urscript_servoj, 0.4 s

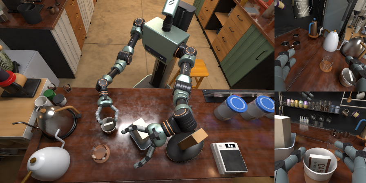R joints 67 -21 33 63 -45 9, 776 182 117, 50 86 -10, 86 -47 21, 66, tips 0 -42 145, 12 41 146, -12 41 147. L joints 86 24 42 45 -76 60, 809 392 284, 84 -36 -41, -36 -93 9, 117, tips 0 68 145, 12 -66 147, -12 -66 147. Torso joints 504. Camera 882 449 847, -42 -33 -84, -69 72 6
servoj([1.1662, -0.3684, 0.5704, 1.0914, -0.7806, 0.1582]) # right
rq_move(122) # right
set_thumb([0.000, -0.042, 0.145]) # right
set_index([0.012, 0.041, 0.146]) # right
set_middle([-0.012, 0.041, 0.147]) # right
servoj([1.5000, 0.4268, 0.7312, 0.7900, -1.3263, 1.0411]) # left
rq_move(19) # left
set_thumb([0.000, 0.068, 0.145]) # left
set_index([0.012, -0.066, 0.147]) # left
set_middle([-0.012, -0.066, 0.147]) # left
set_torso([0.504])

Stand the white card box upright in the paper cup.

servoj([0.9928, -0.3273, 1.0511, 0.8968, -1.0157, 0.4494]) # right
rq_move(121) # right
set_index([0.012, 0.040, 0.147]) # right
set_middle([-0.012, 0.041, 0.146]) # right
set_index([0.012, -0.067, 0.147]) # left
set_middle([-0.012, -0.067, 0.147]) # left
